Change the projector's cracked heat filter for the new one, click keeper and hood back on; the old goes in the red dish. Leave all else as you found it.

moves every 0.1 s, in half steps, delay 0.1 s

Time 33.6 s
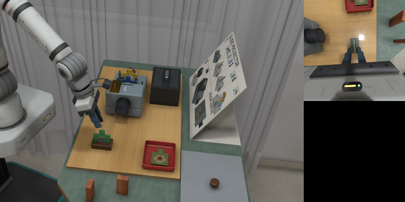C538 R468700463533594498493500400018e378596503

R503522500499502501500
R504544499499504501500
R509550497
R510540499500500500482
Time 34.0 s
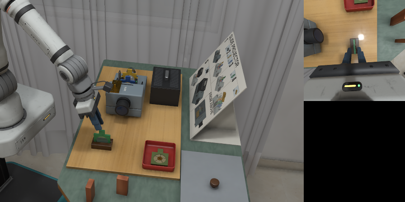C538 R469704463532595497492500400018e381596502

R508524500
R504512501
R500502500
hold
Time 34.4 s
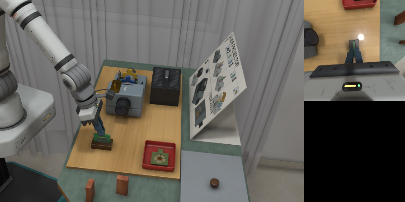C538 R470710463532595497492500400005e385597499

hold
hold
R500502500
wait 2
R500478500
R500454500
